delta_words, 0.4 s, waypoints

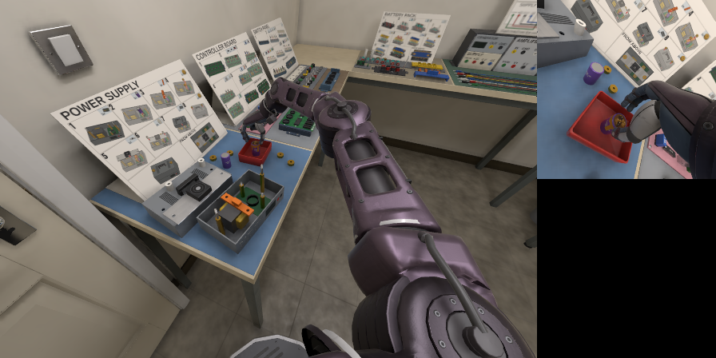R -51 417 595, 0 100 0, -93 0 37, 38, tips 12 14 104, 20 64 105, 5 65 106, -8 34 50, -19 35 45. Base. Head -31 46. Camera 486, 0 72 70, 100 0 0

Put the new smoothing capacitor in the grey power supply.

R left 65 up 5 near 42 tipaway 0 open 1t500500500m500500500r500501504l501498504 B500500500
